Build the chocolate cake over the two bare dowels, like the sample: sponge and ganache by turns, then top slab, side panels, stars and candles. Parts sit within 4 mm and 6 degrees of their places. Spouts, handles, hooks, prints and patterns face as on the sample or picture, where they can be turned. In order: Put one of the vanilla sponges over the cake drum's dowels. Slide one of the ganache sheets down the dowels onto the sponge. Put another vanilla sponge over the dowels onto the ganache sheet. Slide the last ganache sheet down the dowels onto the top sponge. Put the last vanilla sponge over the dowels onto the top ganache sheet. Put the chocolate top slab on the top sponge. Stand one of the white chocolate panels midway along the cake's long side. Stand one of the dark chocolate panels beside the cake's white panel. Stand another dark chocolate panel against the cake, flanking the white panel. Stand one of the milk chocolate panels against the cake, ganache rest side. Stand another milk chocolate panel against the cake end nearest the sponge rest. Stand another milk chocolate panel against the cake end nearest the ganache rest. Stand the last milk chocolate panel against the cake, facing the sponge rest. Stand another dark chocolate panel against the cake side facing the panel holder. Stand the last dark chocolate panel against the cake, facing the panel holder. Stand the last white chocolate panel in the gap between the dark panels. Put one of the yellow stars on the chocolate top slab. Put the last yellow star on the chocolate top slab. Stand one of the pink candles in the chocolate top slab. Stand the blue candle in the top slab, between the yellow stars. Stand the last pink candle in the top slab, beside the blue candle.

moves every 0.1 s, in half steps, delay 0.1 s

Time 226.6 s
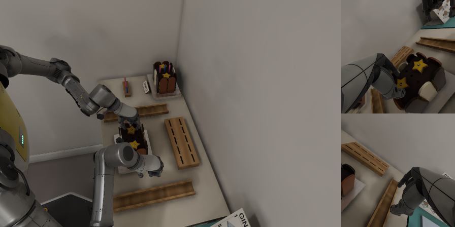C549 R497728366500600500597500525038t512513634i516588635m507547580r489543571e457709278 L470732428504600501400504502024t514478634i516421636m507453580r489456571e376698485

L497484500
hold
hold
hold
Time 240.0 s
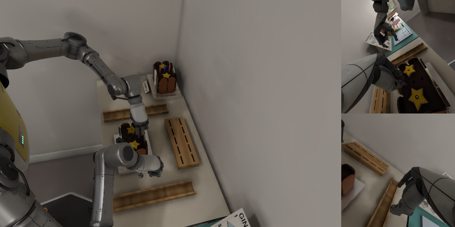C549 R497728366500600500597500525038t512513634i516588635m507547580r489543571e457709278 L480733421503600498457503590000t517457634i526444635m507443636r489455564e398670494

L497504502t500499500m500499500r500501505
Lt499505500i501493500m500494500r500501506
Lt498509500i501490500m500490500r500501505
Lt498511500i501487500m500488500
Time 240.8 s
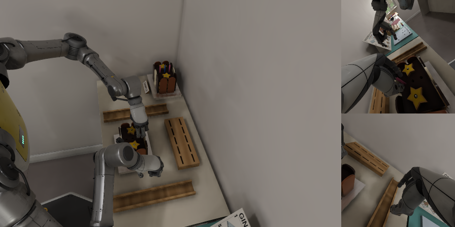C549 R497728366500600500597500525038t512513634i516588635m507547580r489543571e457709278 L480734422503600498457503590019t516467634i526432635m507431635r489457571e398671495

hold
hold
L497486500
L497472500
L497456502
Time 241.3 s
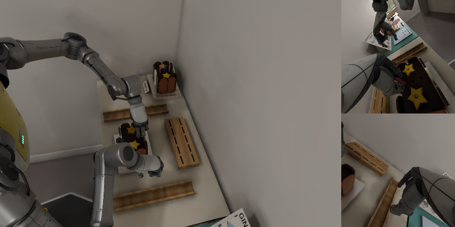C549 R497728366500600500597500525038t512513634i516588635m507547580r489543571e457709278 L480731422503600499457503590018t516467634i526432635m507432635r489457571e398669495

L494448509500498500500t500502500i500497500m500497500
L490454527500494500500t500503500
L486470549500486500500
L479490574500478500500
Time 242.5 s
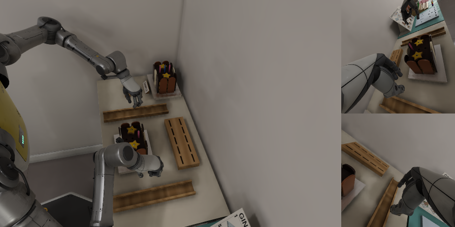C549 R497728366500600500597500525038t512513634i516588635m507547580r489543571e457710278 L467731469502600500417502556024t515470634i526430635m507429635r489457571e365660509

L473526597500468500500
L472530596500466500500
L472530596501466502500
L472530596501466502500
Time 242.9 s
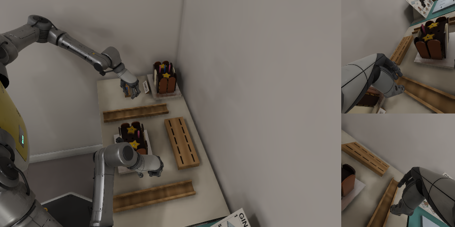C549 R497728366500600500597500525038t512513634i516588635m507547580r489543571e457710278 L461737490501600499406501535024t515470634i526430635m507429635r489457571e355660510

L474530594503466500500
L472530593503468500500
L474530592501468502500
L476528583501472502500
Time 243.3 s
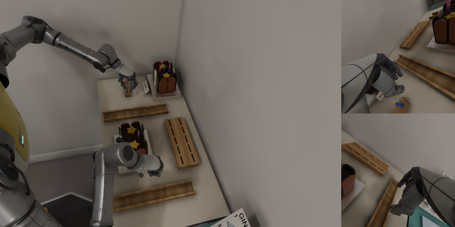C549 R497728366500600500597500525038t512513634i516588635m507547580r489543571e457709278 L456744511500600499401500511024t515470634i526429635m507429635r489457571e349662509

L480522568503478500500
L485516548502488499500
L491510529e508496501
L496502512
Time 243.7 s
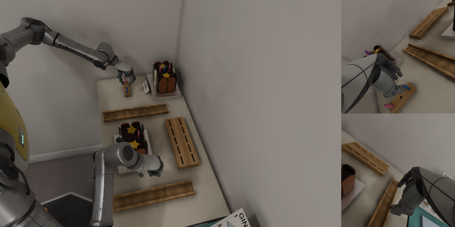C549 R497728366500600500597500525038t512513634i516588635m507547580r489543571e457709278 L452748523500600499400500501024t515470634i526429635m507429635r489457571e348662509

hold
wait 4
L499498496
hold
L499496496
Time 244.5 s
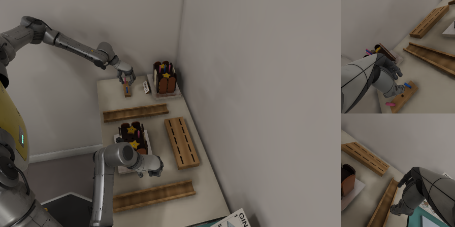C549 R497728366500600500597500525038t512513634i516588635m507547580r489543571e457709278 L453748523500600500400500501024t515470634i526429635m507429635r489457571e348662509

L499496496
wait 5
L499508496
L499520496
L498534497
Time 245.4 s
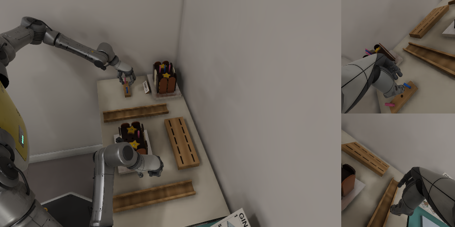C549 R497728366500600500597500525038t512513634i516588635m507547580r489543571e457709278 L453751523500600500400500501024t515470634i526429635m507429635r489457571e349664509

L499540498t500498500i500501500m500501500
L499536498t501495500i500504500m500505500
L498526497
L498512497t500499500i500501500m500501500
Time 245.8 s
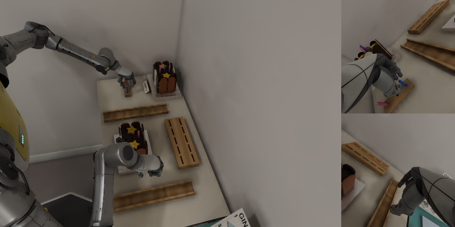C549 R497728366500600500597500525038t512513634i516588635m507547580r489543571e457709278 L453758523500600500400500501017t516466634i526433635m507433635r489457571e351668507

Lt500496499i500502499m500501499r500499498
Lt500499500i500501500m500501500r500499500
Lt500497500m500502500r500500499
Lt500502501i500499501m500500501r500501501
Lt500498500i500503500m500503500
Lt501496500i500505500m500505500r500500501
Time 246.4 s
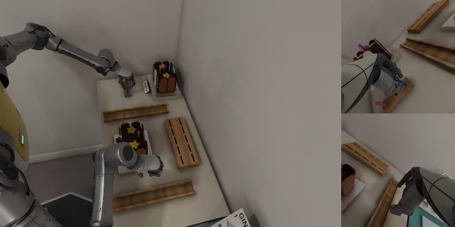C549 R497728366500600500597500525038t512513634i516588635m507547580r489543571e457709278 L453759523500600500400500501014t516464634i526433636m507434635r489457571e351669507

Li500505500m500505500
Lt501496500i500505500m500505500
Lt500497500i500505500m500505500
Lt500497501i500506500m500505500
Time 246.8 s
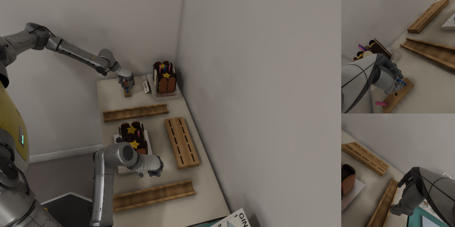C549 R497728366500600500597500525038t512513634i516588635m507547580r489543571e457709278 L453759523500600500400500501003t517459634i526440636m507440635r489457572e351669507

Lt500500501i500504500m500502500
Lt500496498i499501499m500501499r500500499
Li499501498r500500497
Lt501493498i499504499m500504499
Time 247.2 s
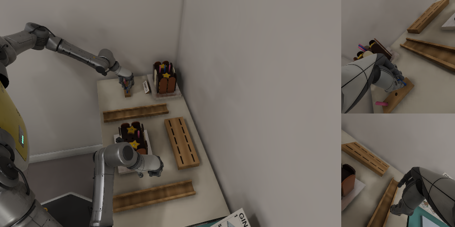C549 R497728366500600500597500525038t512513634i516588635m507547580r489543571e457709278 L453759523500600500400500501000t517459634i526442636m507443635r489456571e351669507

Lr500500497
Lr500500497
Lr500500497
L498496497r500499497
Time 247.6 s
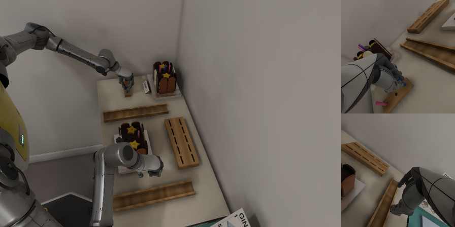C549 R497728366500600500597500525038t512513634i516588635m507547580r489543571e457709278 L453759523500600500400500501000t517458635i526443636m507444636r489456567e351669507

L500486497
L499474496
L500462490
L502456482
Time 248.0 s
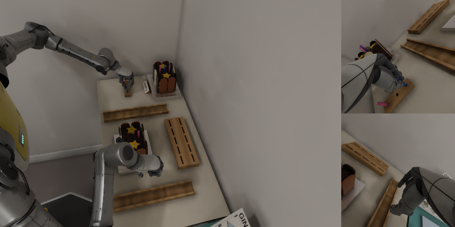C549 R497728366500600500597500525038t512513634i516588635m507547580r489543571e457709278 L453756523500600500400500501000t517458635i526444636m507444636r489455565e349666508

L505454462500508500500
L511458439500516500500
L515460421500524500500
L516460408498528501500
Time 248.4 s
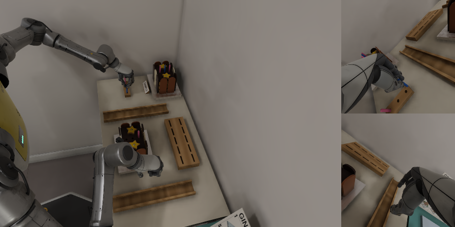C549 R497728366500600500597500525038t512513634i516588635m507547580r489543571e457709278 L454747514500600500400500509000t517458635i526444636m507444636r489455565e348663509

L519460401497532500500
L519460399497534500500
L519462399497534500500
L519462399499534498500
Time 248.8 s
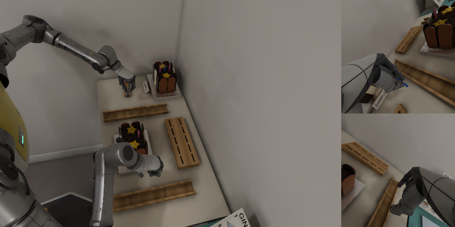C549 R497728366500600500597500525038t512513634i516588635m507547580r489543571e457709278 L459739493501600500405501532000t517458635i526444636m507444636r489455565e353660510

L516464398500534500500e543490502
L516464398498534501500
L517464400497534500500
L516466398497534500500
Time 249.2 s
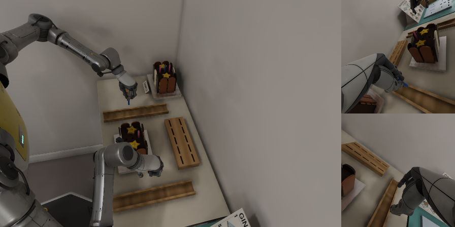C549 R497728366500600500597500525038t512513634i516588635m507547580r489543571e457709278 L463731472501600499416501554000t517458635i526444636m507444636r489455565e361659510

L513466398497532500500
L512468396497532500500
L510474400499532498500
L509480401500532500500
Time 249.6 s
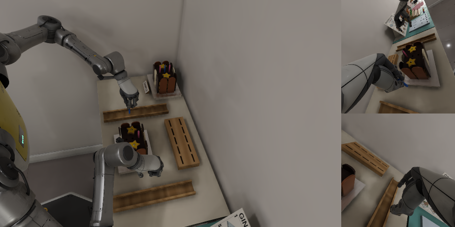C549 R497728366500600500597500525038t512513634i516588635m507547580r489543571e457709278 L466725451501600498431502573000t517458635i526443636m507444636r489455565e373660508

L512492399500532500500
L519504399497532500500
L522514406497528500500
L521516422499520498500
